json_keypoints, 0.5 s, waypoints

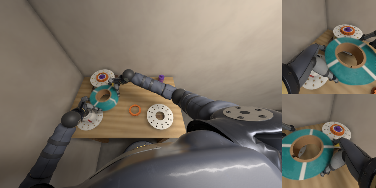R 559 31 138, -17 36 -92, 94 35 -3, 96, tips 12 -15 122, 24 108 123, 6 106 125, -10 40 66, -21 39 60. L 493 171 134, 24 -49 -84, -87 -49 4, 96, tips 14 16 121, 24 -110 123, 6 -106 125, -10 -40 66, -21 -39 59. Base. Head -20 57. Camera 117 -24 714, 50 -19 -84, -34 -94 0
{"right": {"points": [579.7, -12.2, 247.8, 505.1, 11.2, 139.9, 613.8, 51.6, 135.9], "thumb": [11.5, -14.5, 121.9], "index": [23.8, 108.1, 123.2], "middle": [5.9, 105.9, 125.3], "ring": [-9.7, 40.4, 66.1], "little": [-21.1, 38.8, 59.9]}, "left": {"points": [464.6, 229.9, 234.7, 442.9, 142.5, 136.4, 543.8, 199.5, 131.9], "thumb": [13.6, 16.5, 121.4], "index": [23.8, -109.7, 122.7], "middle": [6.0, -106.2, 125.3], "ring": [-9.7, -40.3, 66.4], "little": [-21.2, -39.2, 59.5]}, "base": [0.0, 0.0, 0.000], "head": [-0.351, 1.002]}

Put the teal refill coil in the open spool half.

{"right": {"points": [557.9, 124.8, 255.7, 482.1, 137.5, 147.8, 578.4, 194.4, 144.9], "thumb": [27.6, -1.4, 125.6], "index": [29.8, 91.1, 127.9], "middle": [6.0, 106.0, 125.2], "ring": [-9.8, 40.2, 65.3], "little": [-20.8, 38.7, 59.8]}, "left": {"points": [414.6, 328.1, 243.7, 409.4, 237.2, 146.8, 498.4, 308.8, 142.3], "thumb": [34.5, -10.9, 127.3], "index": [27.8, -86.6, 128.8], "middle": [5.5, -106.2, 125.3], "ring": [-9.7, -40.3, 66.8], "little": [-21.0, -39.2, 59.3]}}
